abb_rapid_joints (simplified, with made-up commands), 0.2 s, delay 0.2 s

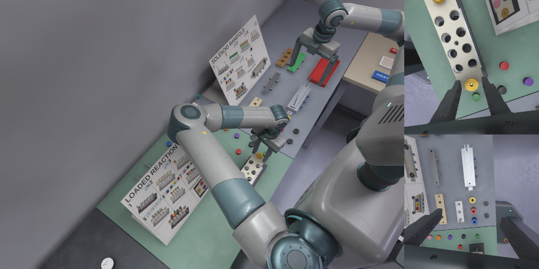R joints 101 81 -82 129 -77 103 -36, 405 -432 323, 0 0 -100, -100 8 0, 128. L joints 90 -9 -111 111 -96 74 28, 355 -132 92, 1 7 -100, 100 -6 1, 46. Torso joints 809. Base. Camera 153 405 1095, 38 -37 -85, -71 -70 -1
T_ROB_R: MoveAbsJ [101.5,81.1,-82.3,129.2,-76.6,103.4,-35.6], v10, fine, tool0;
T_ROB_R: g_MoveTo 128.0;
T_ROB_L: MoveAbsJ [90.5,-9.4,-110.5,111.3,-96.0,74.2,28.3], v10, fine, tool0;
T_ROB_L: g_MoveTo 45.6;
Set_torso [809.5];
Set_base [0.0,0.0,0.0];

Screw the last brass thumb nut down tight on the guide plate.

T_ROB_R: MoveAbsJ [101.4,81.1,-82.4,129.2,-76.7,103.4,-35.7], v10, fine, tool0;
T_ROB_L: MoveAbsJ [89.8,-6.9,-110.1,113.9,-99.0,71.8,30.4], v60, fine, tool0;
T_ROB_L: g_MoveTo 5.7;
Set_base [-0.1,-0.2,0.0];
